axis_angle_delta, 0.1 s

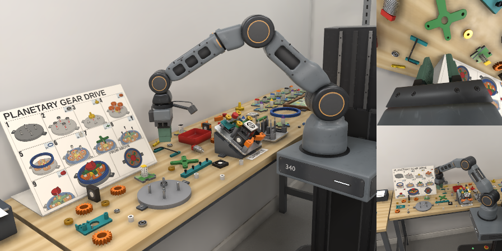R 426 -378 91, 0 -1 -100, 69 72 0, 31. Base. Camera 1126 551 482, -63 -72 -29, -74 67 -7

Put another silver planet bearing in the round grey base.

position: -3.5 -4.0 0.0; rotation: 0.16 0.19 0.97 2.1
base: 0.0 0.0 0.0
